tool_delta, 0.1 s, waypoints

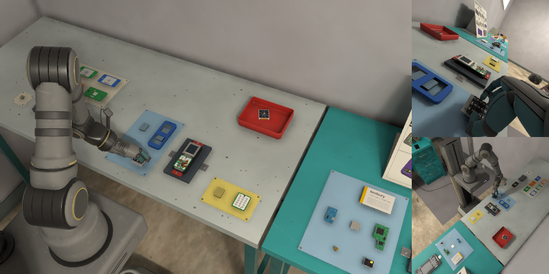R -260 935 707, 20 94 26, 86 -4 -51, 18, tips 14 18 91, 14 59 92, 5 38 55. Base. Camera 962, -5 77 64, 100 7 0

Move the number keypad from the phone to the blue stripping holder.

R495498513500500500484t500503499i500496499m500499500 B500500500
